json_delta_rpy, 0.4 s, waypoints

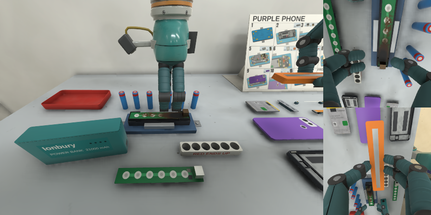R 367 -263 171, -1 1 -100, -100 -2 1, 18, tips 0 -18 145, 12 17 146, -12 17 146. L 397 -16 95, -4 -1 -100, 100 1 -4, 42, tips 0 31 131, 12 -27 131, -12 -28 131. Base. Head 0 38. Camera 191 0 237, 79 0 -62, 0 -100 0

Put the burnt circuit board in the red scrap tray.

{"right": {"grip": 0.03, "thumb": {"thumb_x": 0.0, "thumb_y": 31.9, "thumb_z": -17.0}, "index": {"index_x": 0.0, "index_y": -23.7, "index_z": -11.0}, "middle": {"middle_x": 0.0, "middle_y": -23.8, "middle_z": -11.0}}, "left": {"position": {"x": 13.2, "y": 17.6, "z": -10.4}, "rotation": {"roll": 0.0, "pitch": -0.5, "yaw": 0.0}, "thumb": {"thumb_x": 0.0, "thumb_y": -1.0, "thumb_z": -1.3}, "index": {"index_x": 0.0, "index_y": 1.3, "index_z": 0.0}, "middle": {"middle_x": 0.0, "middle_y": 1.3, "middle_z": 0.0}}, "base": {"forward": -0.2, "left": 0.0, "turn_left": 0.0}}
